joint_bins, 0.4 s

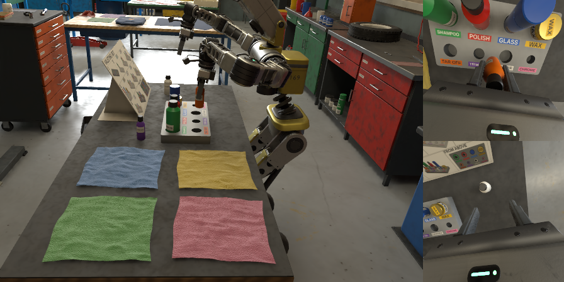R joints 113 53 -86 105 -83 99 -127, 453 -232 1044, 26 0 -97, 0 -100 0, 66. L joints 112 55 -94 128 100 -89 67, 361 177 961, 18 -3 -98, -11 -99 1, 36. Torso joints 320. Base. Camera 422 1596 1474, -8 -89 -46, -100 6 6

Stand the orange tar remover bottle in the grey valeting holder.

128 128 128 128 128 128 128 154 126 177 126 128 120 119 91 73 128 128 128 128
